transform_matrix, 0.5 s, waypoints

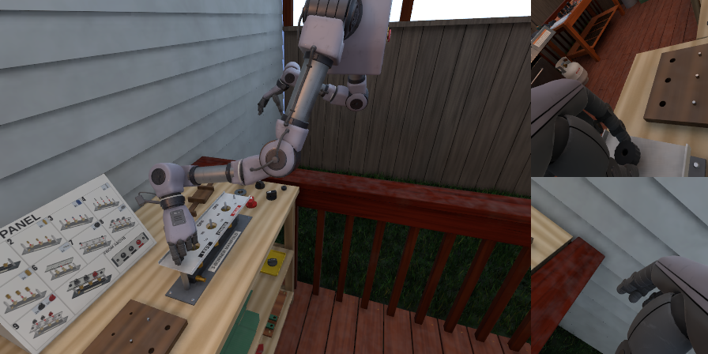R 399 -330 286, 0 0 -100, 100 0 0, 96, tips 15 -12 123, 26 105 124, 5 106 125, -16 106 122, -40 102 103. L 357 525 135, 0 0 -100, 69 -72 0, 10, tips 16 -29 124, 22 -63 125, 5 -45 63, -12 -43 56, -28 -41 51. Base. Camera -85 947 686, 33 -80 -49, -93 -36 -4
right matrix: -0.003 1.000 -0.005 0.399 1.000 0.003 0.001 -0.330 0.001 -0.005 -1.000 0.286; gripper: 0.096; thumb: 0.015 -0.012 0.123; index: 0.026 0.105 0.124; middle: 0.005 0.106 0.125; ring: -0.016 0.106 0.122; little: -0.040 0.102 0.103
left matrix: 0.720 0.694 0.002 0.357 0.694 -0.720 -0.001 0.525 0.001 0.002 -1.000 0.135; gripper: 0.010; thumb: 0.016 -0.029 0.124; index: 0.022 -0.063 0.125; middle: 0.005 -0.045 0.063; ring: -0.012 -0.043 0.056; little: -0.028 -0.041 0.051
base: 0.000 0.000 0.000

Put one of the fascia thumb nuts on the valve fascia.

left matrix: 0.721 0.693 0.003 0.356 0.693 -0.721 0.000 0.525 0.002 0.002 -1.000 0.130; gripper: 0.000; thumb: 0.017 -0.040 0.122; index: 0.021 -0.052 0.122; middle: 0.005 -0.044 0.063; ring: -0.012 -0.042 0.056; little: -0.028 -0.040 0.051
